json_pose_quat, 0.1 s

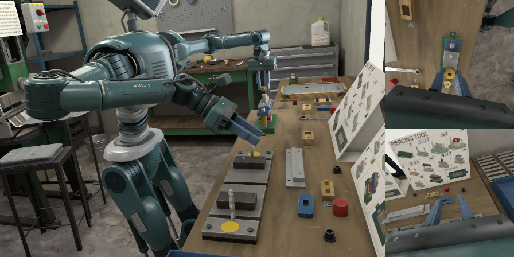R 469 -333 224, 81 1 -59, 1 -100 -1, 38. L 417 371 192, 1 1 -100, -99 11 -1, 26. Base. Camera 579 -1086 502, -32 90 -31, 95 29 -12
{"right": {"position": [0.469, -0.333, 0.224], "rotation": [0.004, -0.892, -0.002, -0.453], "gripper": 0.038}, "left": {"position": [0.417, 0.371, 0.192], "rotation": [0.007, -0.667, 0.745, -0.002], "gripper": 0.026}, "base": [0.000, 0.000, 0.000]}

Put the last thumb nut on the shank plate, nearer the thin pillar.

{"right": {"position": [0.469, -0.333, 0.223]}, "left": {"position": [0.417, 0.355, 0.163], "rotation": [0.004, -0.768, 0.641, -0.004], "gripper": 0.000}}
